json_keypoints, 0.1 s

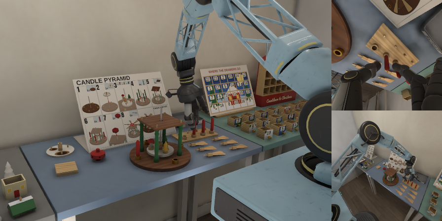R 775 -224 79, -13 -17 -98, 59 -80 6, 29, tips 0 -28 176, 30 125 157, 0 25 178, -30 120 161. Camera -199 604 534, 78 -54 -30, -56 -83 3
{"arm": {"points": [790.7, -203.3, 196.5, 760.0, -204.3, 77.9, 789.2, -244.0, 81.0], "thumb": [0.0, -27.7, 175.5], "index": [30.3, 124.9, 156.8], "middle": [0.0, 25.0, 177.7], "ring": [-30.3, 120.4, 160.8]}}

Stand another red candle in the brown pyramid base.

{"arm": {"points": [789.7, -204.3, 193.5, 759.1, -205.2, 74.9, 788.5, -245.2, 78.0], "index": [30.3, 124.6, 156.9], "middle": [0.0, 25.0, 177.6], "ring": [-30.3, 124.2, 157.0]}}
